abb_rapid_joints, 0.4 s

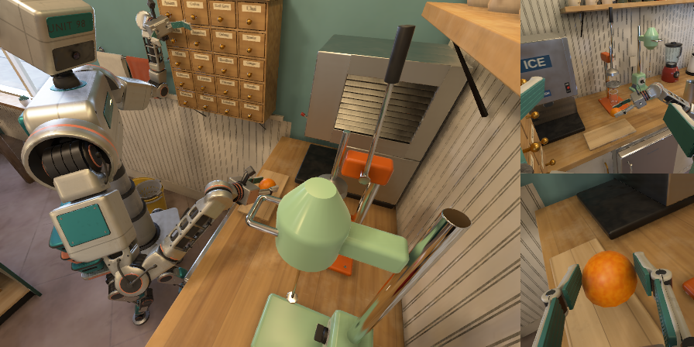R joints 6 33 6 121 -148 72 -30, 612 -333 127, 81 39 -43, 43 -90 0, 68. L joints 60 41 9 121 -101 97 -43, 424 226 564, 35 -93 -7, -90 -32 -29, 144. Torso joints 346. Camera 307 -945 752, 31 70 -64, 92 -39 2
T_ROB_R: MoveAbsJ [6.4,33.2,6.0,121.4,-148.5,72.2,-29.9], vmax, fine, tool0;
T_ROB_R: g_MoveTo 68.2;
T_ROB_L: MoveAbsJ [59.7,40.8,8.8,120.7,-100.9,97.0,-42.8], vmax, fine, tool0;
T_ROB_L: g_MoveTo 144.0;
Set_torso [345.7];

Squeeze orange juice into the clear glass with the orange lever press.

T_ROB_R: MoveAbsJ [3.0,37.9,18.5,126.5,-155.2,79.1,-20.7], vmax, fine, tool0;
T_ROB_R: g_MoveTo 59.1;
